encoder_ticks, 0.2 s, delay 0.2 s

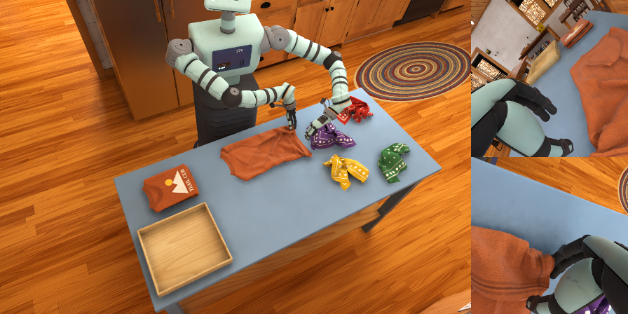R joints 87 -14 -86 68 78 -77 -20, 345 249 880, 72 -9 -69, -51 61 -61, 35, tips 13 16 104, 17 63 105, 3 63 105. L joints 33 67 -26 98 128 -66 -33, 482 263 972, 10 -24 -96, -37 89 -26, 35, tips 13 -15 104, 18 -63 105, 4 -63 105. Torso joints 282. Base. Camera 1220 -377 2098, -53 20 -82, 31 95 3
3032,1890,1074,2825,2936,1173,1825,35,13,16,104,17,63,105,3,63,105,2418,2813,1755,3164,3502,1295,1671,35,13,-15,104,18,-63,105,4,-63,105,282,0,0,2048

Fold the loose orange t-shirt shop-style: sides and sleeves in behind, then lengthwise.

3023,1887,1087,2824,2930,1159,1822,35,13,15,104,18,63,105,3,63,105,2418,2813,1755,3164,3503,1295,1671,35,13,-15,104,17,-64,105,4,-63,105,282,0,0,2048
